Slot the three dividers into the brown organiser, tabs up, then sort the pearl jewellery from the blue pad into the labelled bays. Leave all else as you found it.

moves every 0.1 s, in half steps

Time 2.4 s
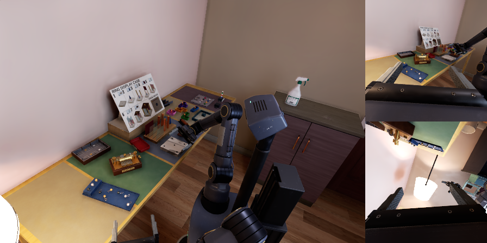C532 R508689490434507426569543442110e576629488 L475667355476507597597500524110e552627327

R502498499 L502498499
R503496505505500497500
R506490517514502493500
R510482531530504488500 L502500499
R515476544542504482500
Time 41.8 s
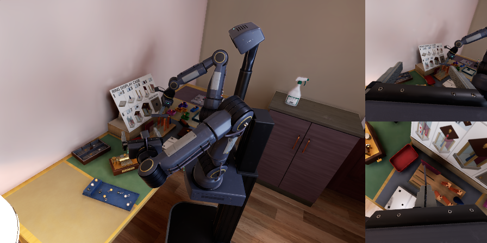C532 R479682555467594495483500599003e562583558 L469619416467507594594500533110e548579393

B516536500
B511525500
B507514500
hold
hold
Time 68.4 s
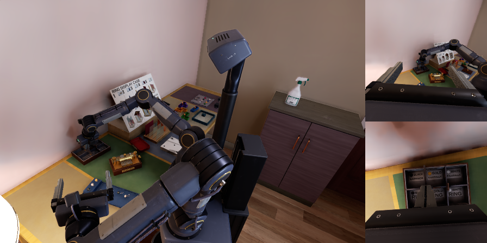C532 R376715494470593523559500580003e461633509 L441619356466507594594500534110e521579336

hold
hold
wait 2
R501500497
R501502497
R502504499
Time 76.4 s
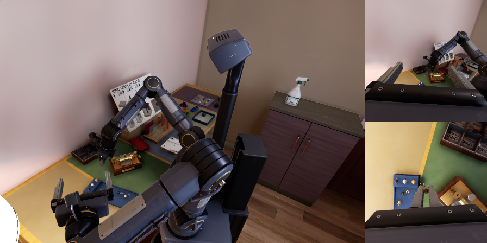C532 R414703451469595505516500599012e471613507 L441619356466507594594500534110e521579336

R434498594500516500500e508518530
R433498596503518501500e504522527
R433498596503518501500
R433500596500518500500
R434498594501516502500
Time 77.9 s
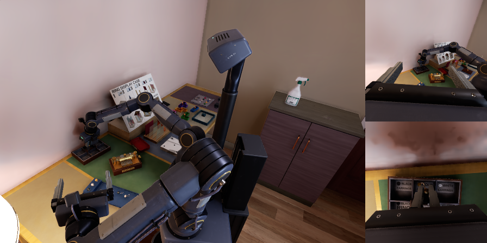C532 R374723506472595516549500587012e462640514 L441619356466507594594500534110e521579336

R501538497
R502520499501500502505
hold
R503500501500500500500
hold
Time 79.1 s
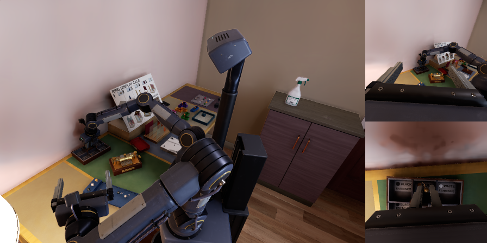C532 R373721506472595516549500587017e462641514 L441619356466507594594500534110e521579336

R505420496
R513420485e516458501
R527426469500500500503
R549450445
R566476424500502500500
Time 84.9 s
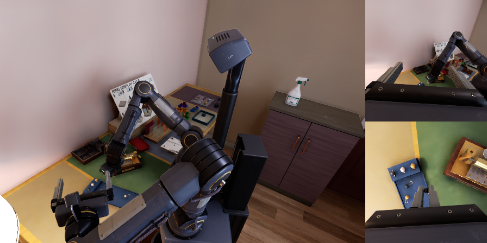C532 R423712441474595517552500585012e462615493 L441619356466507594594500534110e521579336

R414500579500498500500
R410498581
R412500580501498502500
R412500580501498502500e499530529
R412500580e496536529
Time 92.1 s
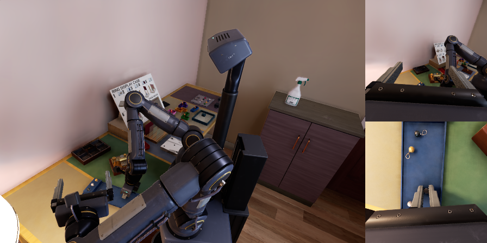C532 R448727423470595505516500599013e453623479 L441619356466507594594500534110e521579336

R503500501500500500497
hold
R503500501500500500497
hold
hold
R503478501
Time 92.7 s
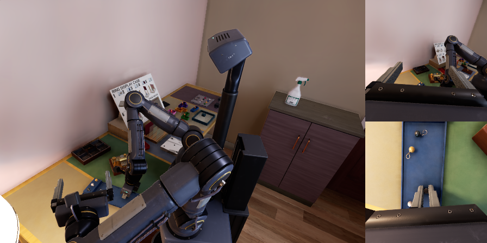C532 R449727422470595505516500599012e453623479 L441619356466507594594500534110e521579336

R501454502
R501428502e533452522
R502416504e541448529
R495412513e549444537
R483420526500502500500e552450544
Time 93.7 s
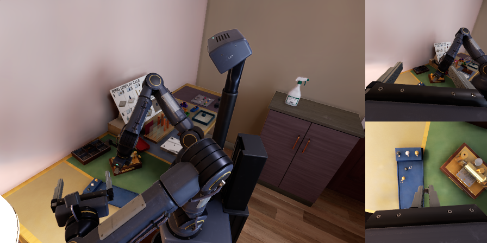C532 R435703442471595507523500597012e473606502 L441619356466507594594500534110e521579336

R438498592500510500500e530506548
R438498592500510500500e526510541
R437500595501510502500e522512536
R439500594501510502500e516516534
R439498594500510500500
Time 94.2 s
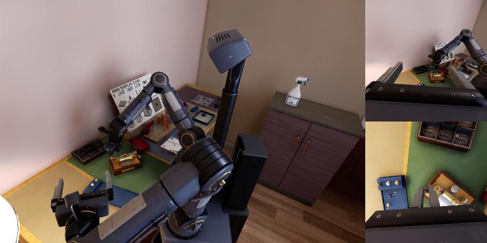C532 R418703466471595509532500595012e480609513 L441619356466507594594500534110e521579336

R437498595500510500500
R437498595501510502500
R438498592501510502500e497530521
R438498592501510502500e493534521
R438498592501510502500e488536517
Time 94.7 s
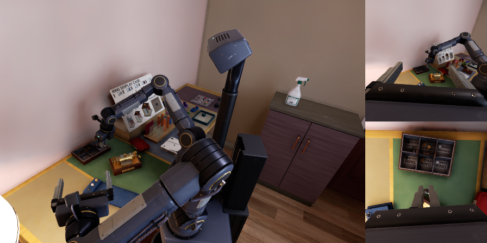C532 R403703488472595512539500592012e480616519 L441619356466507594594500534110e521579336

R438500592501510502500e484536512
R437502595500510500500e478542509
R439508589501510502500e474546506
R454532571501508502500e471550505
R471560545501506502500e473552504
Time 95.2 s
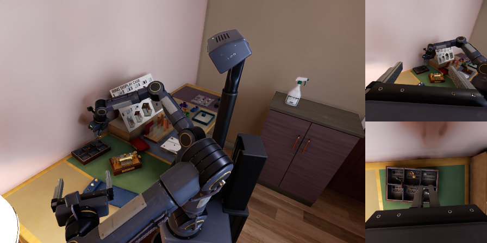C532 R386706513473595514548500588012e475627521 L441619356466507594594500534110e521579336

R485576520e477548502
R496582506e479546501
R502570499e485536501
R502556499e487532500
R502536499e491522500
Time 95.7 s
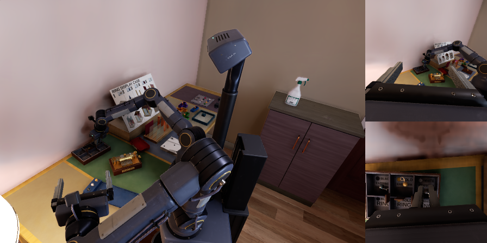C532 R384724515473595515549500587012e470637522 L441619356466507594594500534110e521579336

R502518499500500500505e496514500
R502504499
hold
hold
hold
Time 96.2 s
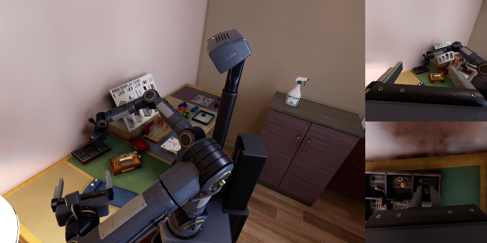C532 R384727515473595515549500587016e470639522 L441619356466507594594500534110e521579336

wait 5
R504498498
hold
hold
hold
R502478499
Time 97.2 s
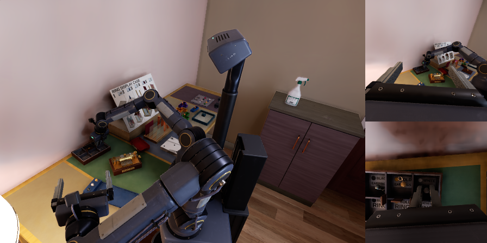C532 R384727515473595515549500587017e470639522 L441619356466507594594500534110e521579336

R502454499
R502430499
R503420496
R510418484500496500500e519456498
R524426466500492500503e522456500
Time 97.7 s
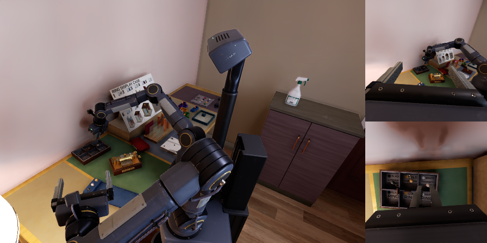C532 R386709513473595514547500588017e473629521 L441619356466507594594500534110e521579336

R542450440501488497500e526456499
R556478418501484497500e522460496
R563494405499482498500
R566498406499482498500
R567500404499480498500
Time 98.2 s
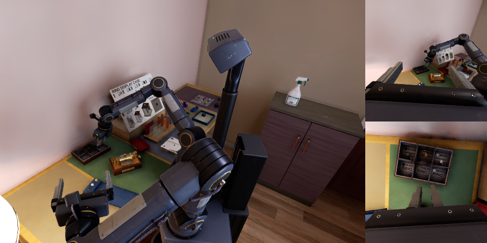C532 R400704492472596511534499594020e479618520 L441619356466507594594500534110e521579336

R566500402499480498500e507474488
R566500402497480499500e505478487
R567498404497480499500e500480482
R565498404500480500500e494482478
R566498402500480500500
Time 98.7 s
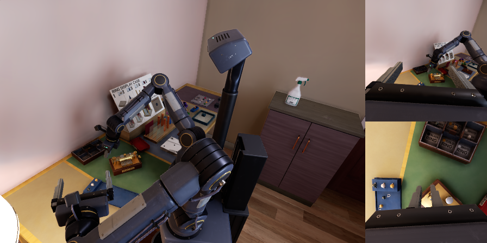C532 R417704467471596505516500599020e480612516 L441619356466507594594500534110e521579336

R564500407499482498500
R564500407499482498500
R565500404500480500500e475494466
R565498404498480501500e471498463
R565498404498480501500e468498456
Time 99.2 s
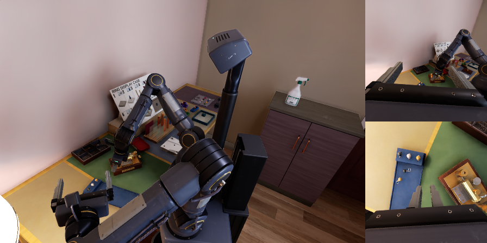C532 R433704442471596500499500600020e475609507 L441619356466507594594500534110e521579336

R565498404498480501500e463498447
R566500406500482500500e460502439
R566500406500482500500e459504433
R566504406499480503500e457508425
R560512413499482503500e457514421
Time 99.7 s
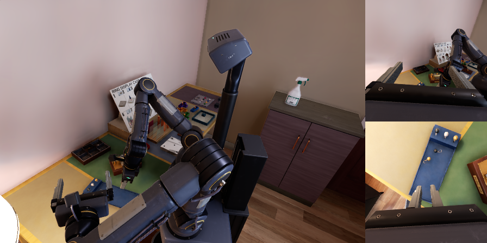C532 R448705420470595495484500599020e465609490 L441619356466507594594500534110e521579336

R545540436500486500500
R527564460500492500500
R512564483
R505548496
R503524501
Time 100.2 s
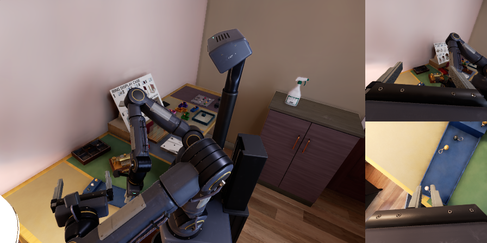C532 R454718410470595493478500597020e455617476 L441619356466507594594500534110e521579336

hold
hold
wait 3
R502500504
R500500504
hold
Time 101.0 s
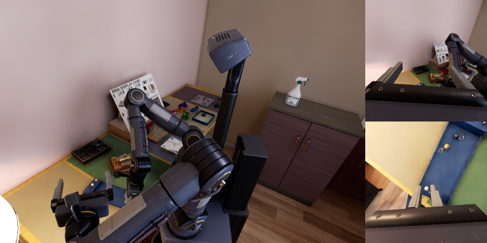C532 R454719410470595493478500597020e455618476 L441619356466507594594500534110e521579336

hold
R503498501
hold
R503506501
R503522501
R503534501
R503536501
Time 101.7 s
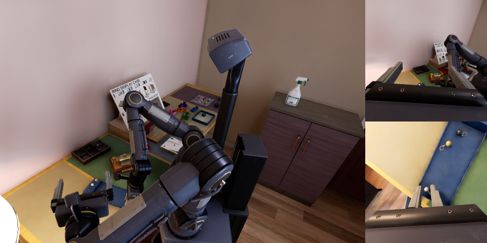C532 R454724410470595493477500597020e453621475 L441619356466507594594500534110e521579336

R501528502
R501518502
R501510502e495514503
hold
hold
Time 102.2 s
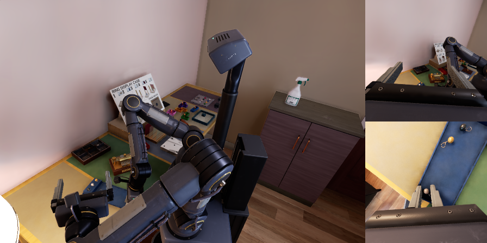C532 R454727410470595493478500597020e451625474 L441619355466507594594500534110e521579336

hold
R503498501500500500496
hold
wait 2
R503500501500500500496
hold
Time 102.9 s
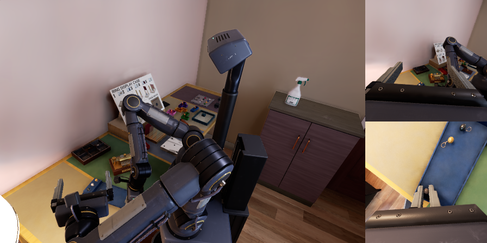C532 R454727410470595493478500597013e451625474 L441619356466507594594500534110e521579336

R503500501500500500497
hold
R503498501500500500497
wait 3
R502478504
R502454504
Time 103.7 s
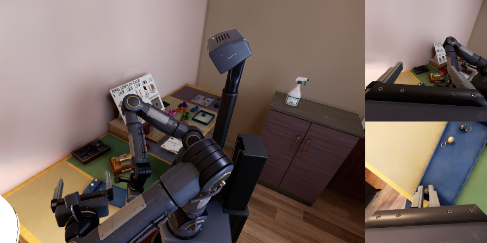C532 R454726410470595494478500597012e452624474 L441619356466507594594500534110e521579336

R501428502
R499414503
R493408512498502501500e546442545
R483420530500506500500e546454558
R464448559499512498500
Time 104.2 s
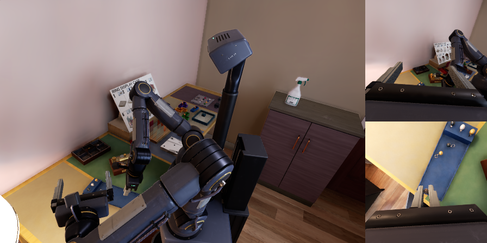C532 R452706413470595494479500598012e462610483 L441619355466507594594500534110e521579336

R447474583499520498500
R436494597501522497500
R436498597501522497500e537500569
R435500600501524497500e536504565
R437500599500524500500e534504557
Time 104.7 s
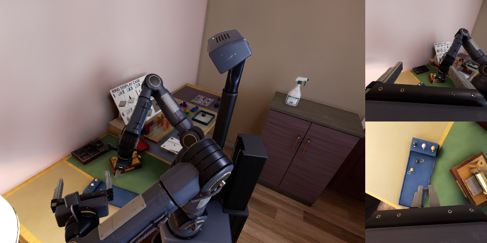C532 R437703436472596499498500600012e472608502 L441619356466507594594500534110e521579336

R438500597500522500500e531504547
R437498599500522500500e529506542
R437498599502522499500e522510536
R437498599503522501500e517512530
R436500597501524502500e513514527
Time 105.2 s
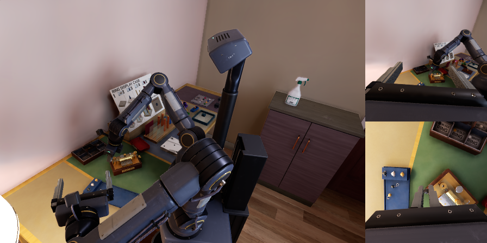C532 R420703461473596505517500598012e479610513 L441619356466507594594500534110e521579336

R437500595500524500500e507518523
R436498597500522500500e501520521
R437498599501522502500e498524519
R438498597502522504500e494526516
R438498597501522502500
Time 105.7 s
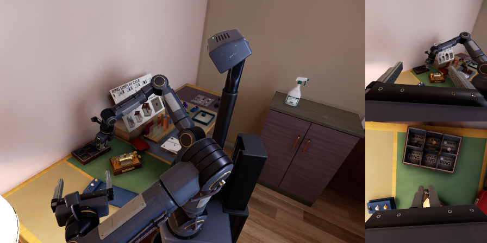C532 R403703486474596510537500593012e480615518 L441619356466507594594500534110e521579336

R437498599501522502500
R435498600502524504500
R436500597504524503500
R439504589502522504500e470546501
R451528573502516504500
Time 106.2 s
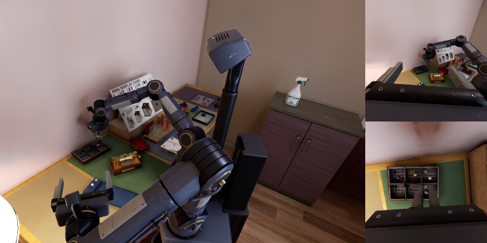C532 R388703509475596516553500585012e474624519 L441619356466507594594500534110e521579336

R466556554501512502500
R483576528
R494582510501502502500
R502574499
R502560499e490536503
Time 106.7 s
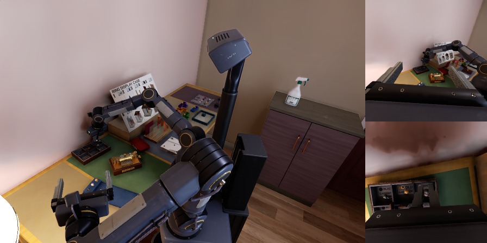C532 R381721519475595518559500580012e468636519 L441619356466507594594500534110e521579336

R501538497e493530503
R502520499500500500505
hold
hold
hold
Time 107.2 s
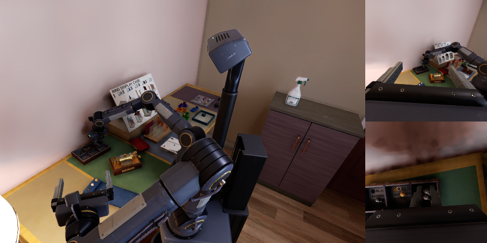C532 R381727518475595518559500581017e467640520 L441619356466507594594500534110e521579336

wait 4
R504498498
hold
hold
R502498499
hold
R502494499
R502478499
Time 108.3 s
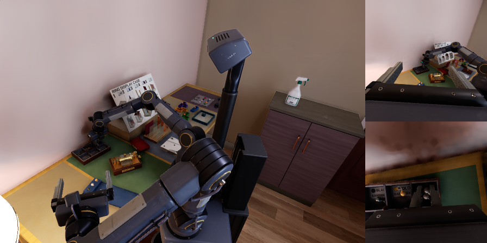C532 R382726518475595518559500581017e467640520 L441619356466507594594500534110e521579336

R503458496
R506446484501498502500
R512446465500496500500
R525464437500490500500
R535482412500486500503e510466493
